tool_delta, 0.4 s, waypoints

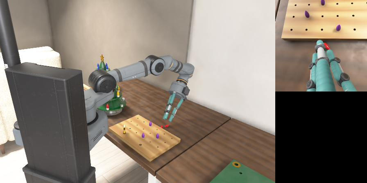R 168 605 1009, -40 71 -58, -91 -36 18, 26. Base. Camera 664, 1 41 91, 100 -1 0

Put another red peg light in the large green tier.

R478484526500500502500 B500500500
